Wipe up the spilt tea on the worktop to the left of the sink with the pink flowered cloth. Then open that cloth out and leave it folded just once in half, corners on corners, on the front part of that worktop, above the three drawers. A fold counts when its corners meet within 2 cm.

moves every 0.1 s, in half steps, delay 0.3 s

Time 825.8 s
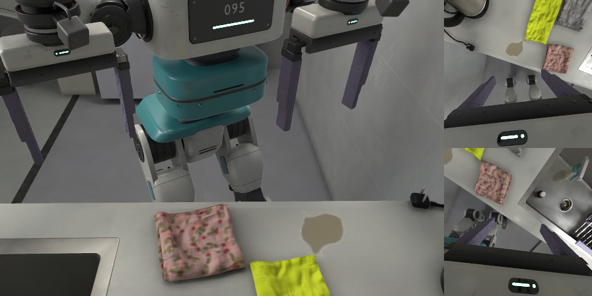C539 R450589358500600500413500451128e383536390 L541583373500600500413500451128e586527433

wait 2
R498502499500502500500
R495506497501506498500
R490508493501510496500e489516505
R488512492502512494500e485522509
R487516491503514492500e486526507
R488520490503516492500e484532506
R489526491504518491500e485538505
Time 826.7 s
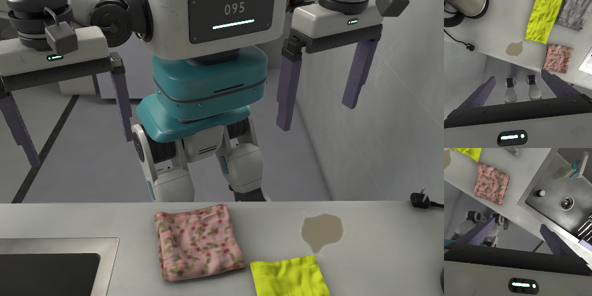C539 R448591357503600501410503458128e381539391 L541583373500600500413500451128e586527433

R492532490507520490500e484548502
R497536491507520490500e489550498
R504540491508518491500e493554493
R514542493509516489500e500558486
R523546494509514489500e502558482
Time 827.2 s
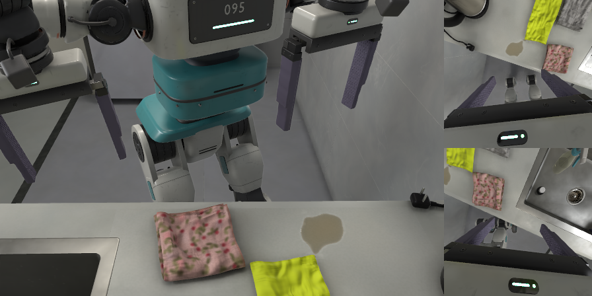C539 R446599354513599504404514475128e377552392 L541583373500600500413500451128e586527433

R532546495510512492500e509560475
R543546497509508494500e519558467
R553544499509504494500e525550466
R559540501507502497500e534542460
R563536503506500499500e544536455
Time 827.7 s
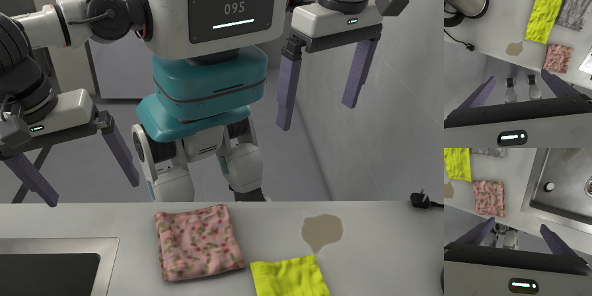C539 R452610353522597511404523488128e378565388 L541583373500600500413500451128e586527433

R567530504503496502500e544528455
R566526505501494506500e551518452
R562522505498494506500e550508457
R557518504494492508500e551502459
R553514504493492510500e550490461
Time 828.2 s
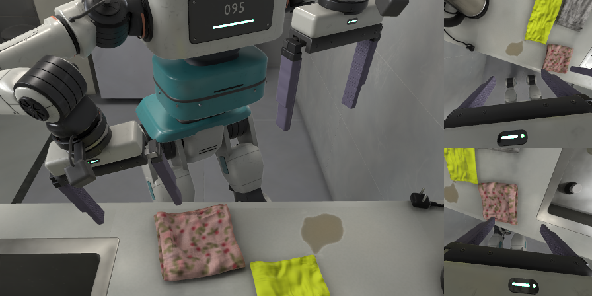C539 R471621353521596517404524488128e392578373 L541583373500600500413500451128e586527433

R548512500491494511500e550484464
R540508498490494512500e544480469
R533506498488494511500e544480474
R525504495489494509500e538478479
R520502494490496508500e533478483
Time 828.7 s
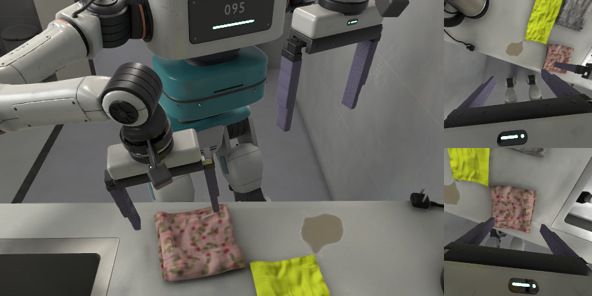C539 R484625354511599512403514481128e404576364 L541583373500600500413500451128e586527433

R516500494490498508500e528480487
R511500495491498506500e523484491
R508500496495498504500e516486494
R504500498496498502500e505492496
hold
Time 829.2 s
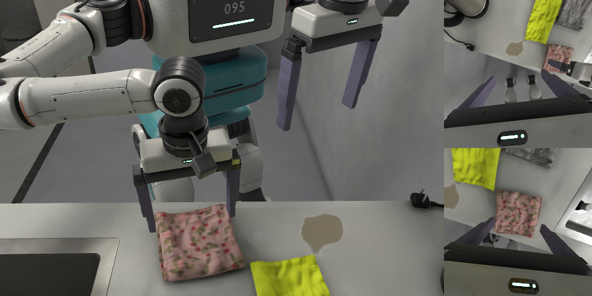C539 R491625352501600501403501476128e416569358 L541583373500600500413500451128e586526433

R500498500500500500500
hold
hold
R500506500500500500460 L501512510499492502491
R500512500500500500460 L499520523496482502482
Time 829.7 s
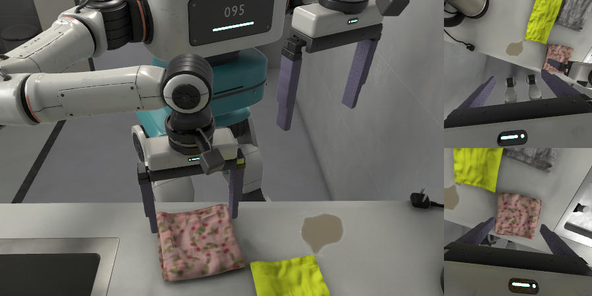C539 R491625352500600500403500475128e417568357 L541583373500600500413500451128e585527433

R502512501500502500460 L498528535493472503500
R502512501 L499534542492466504467
R500512500 L500542548494462506500
R500510500500500500460 L500544550494458506473
R500508500500500500467 L498546554492456504500e533492544
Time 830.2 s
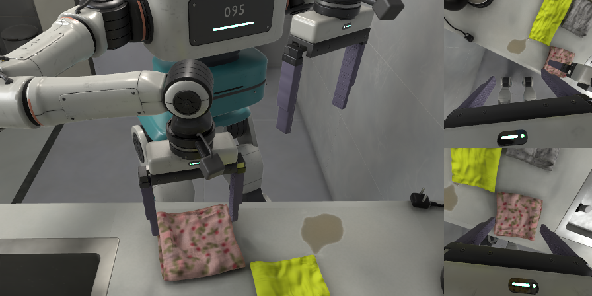C539 R491628352500600500403500476108e417569357 L541589380498600495424495435107e593527439

R502508501 L497546555491456506485e529490543
R502510501 L500546555491454506500e527494539
R500510500 L501548556491454506487e520494535
R500516500 L500546555494456506500e515492529
R500522500 L499542552494458506489
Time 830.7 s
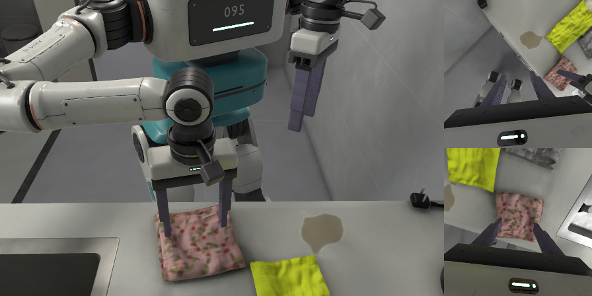C539 R491630352500600500403500476070e417570357 L541602395497599485458485410065e602526450

R500526500 L499540545492462504500
R500526500 L501534539494468506495
R500520500 L501526532495474504500
R500512500 L500518522498482503500
L499510512500492500500
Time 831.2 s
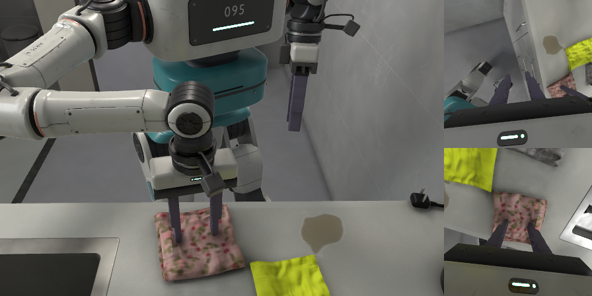C539 R491637352500600500403500476055e417573358 L541614409499597477494477403036e605524456

hold
L501500498500500500500
hold
R501506503500502500500
R501506510500508500500
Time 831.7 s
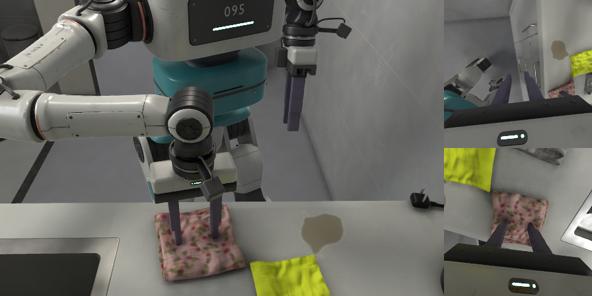C539 R491637352500600500403500476055e417573358 L541616412501597476503476403036e604524456

R505506522502516501500
R512506537502524501500
R524506544502528501500
R547506534503520499500
R570506517
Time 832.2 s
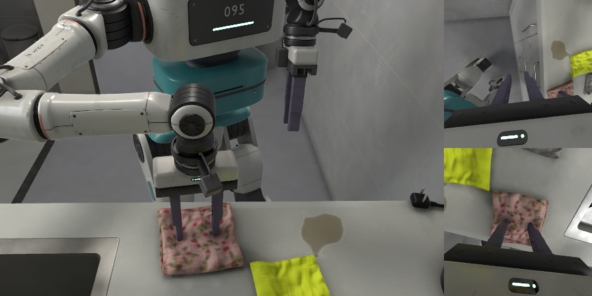C539 R493637356500600500401500488055e418573357 L541616412500597476503476403036e605524457

R579506507500502500500
R582506504
R582506504
R582506504
R582506504
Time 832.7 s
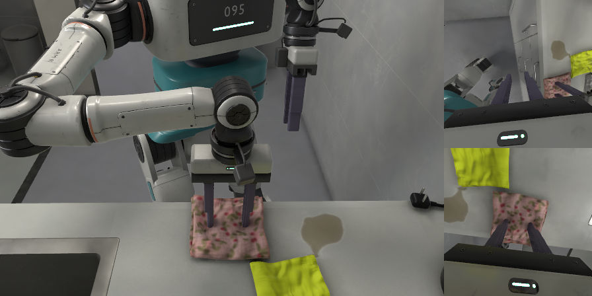C539 R510637361500600500400500497055e436575353 L541616412500597476503476403036e605524456

R582506504
R582506504
R583506502
R583506502
R580506502
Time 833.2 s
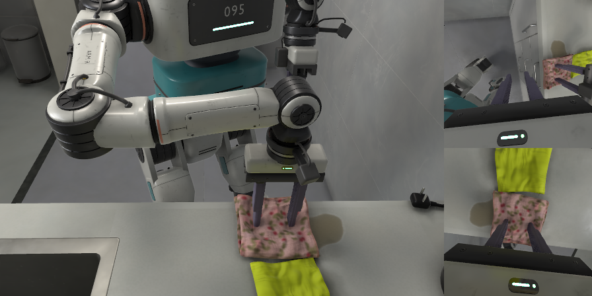C539 R532637362499600500400499497055e458575355 L541616412501597476503476403036e604524457

R578506501499506497500
R574506501499512497500
R552506498500522500500
R528506494500532500500
R517506492499536497500
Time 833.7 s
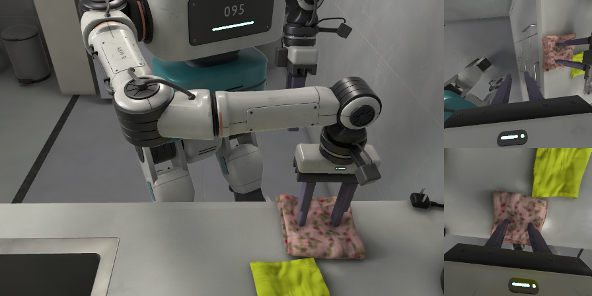C539 R553637362500600500400500501055e479574362 L541616412501597476503476403036e604524456

R514506493499538497500
R514506493498538499500
R514508493500538500500
R513508492500538500500
R513508492500538500500
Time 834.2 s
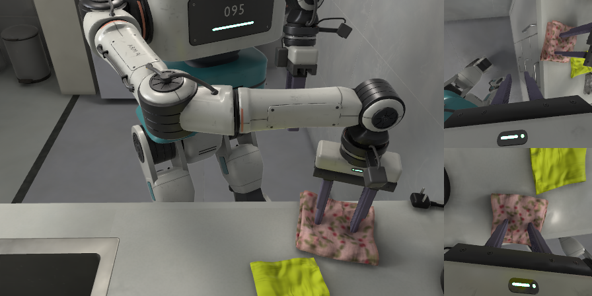C539 R559637361500600500406500533055e484573364 L541616412500597476503476403036e605524457

R513506492500538500500
R512506493498538499500
R508508496498538499500
R501508498500536500500
R496506502500538500500
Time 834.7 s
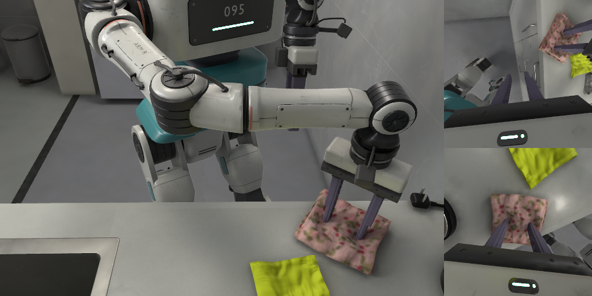C539 R562637359500600500423500564055e487573367 L541616412500597476503476403036e605524457

R492508504499538502500
R489508505499538502500
R489508505502538501500
R490508508502538501500
R490508508502538501500
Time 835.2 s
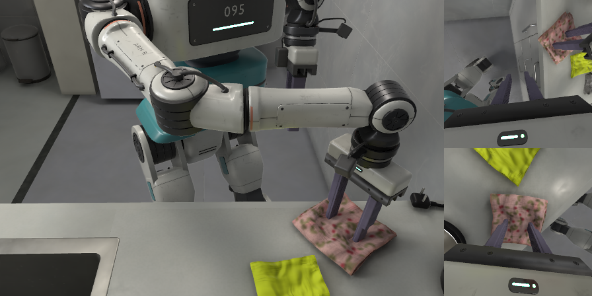C539 R561637360500600499449501586055e486573366 L541616412500597476503476403036e605524457

R490508508502538501500
R487508508502536501500
R478508507502534501500
R464508507502532501500
R442508505501520503500
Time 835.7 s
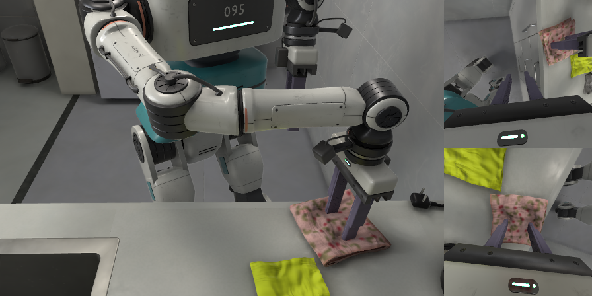C539 R559637362501600500482500598055e484574365 L541616412500597476503476403036e605524457

R424508503501508503500
R415508502
R413510500
R415508502
R418508501
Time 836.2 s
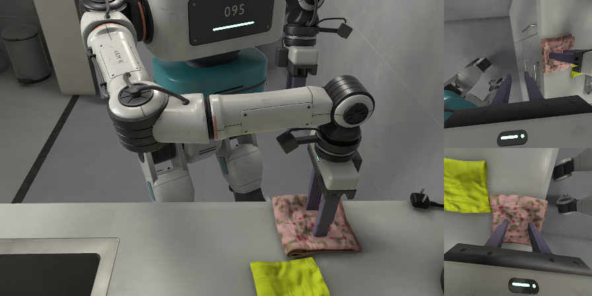C539 R544637363502600499497501600055e468576358 L541616412500597476503476403036e605524457

R434510502
R451508501
R471508500
hold
hold
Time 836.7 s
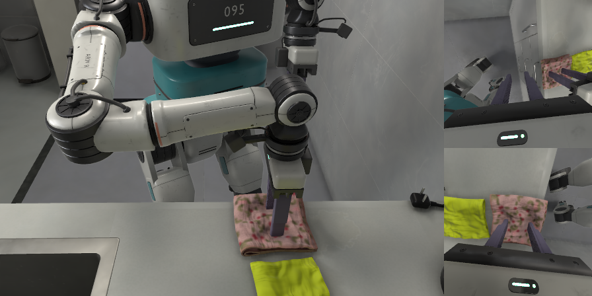C539 R527637363502600500497500600055e451577354 L541616412500597476503476403036e605524457

hold
R501480503
R504462512501500503492
R527468542499500502493
R547484567499500502490
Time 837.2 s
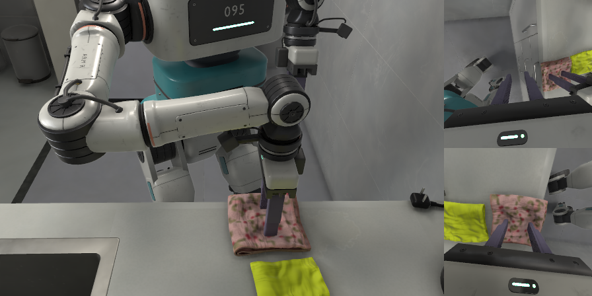C539 R525636363500600500497500600055e451577354 L541616412500597476503476403036e605524457

R547494562501500503500
R532498543
R515498522
hold
R502500501
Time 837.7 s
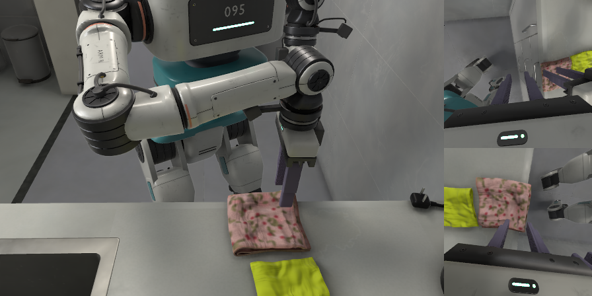C539 R535631376499600500497500600046e464574356 L541616412500597476503476403036e605524457

hold
hold
hold
R499512497500498500500
R501524496501494498500
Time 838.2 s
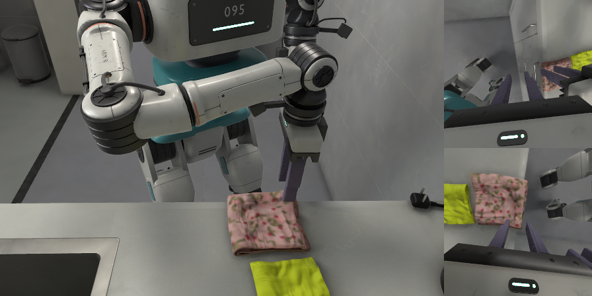C539 R536631377499600500497500600045e465574356 L541616412500597476503476403036e605524457

R501526496501492498500
R499522497498494499500
R501514498
hold
R500500500
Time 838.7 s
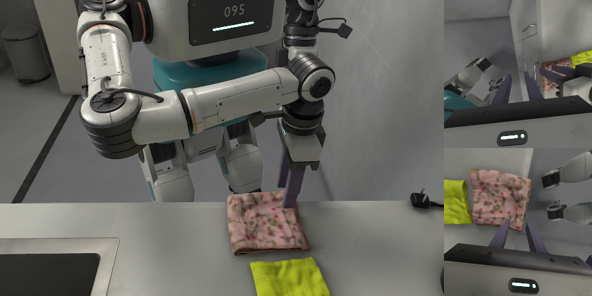C539 R536636377500600500492500600045e464577356 L541616412500597476503476403036e605524457

R500500500500500500460
R500500500500500500460
R500500500500500500460
hold
hold
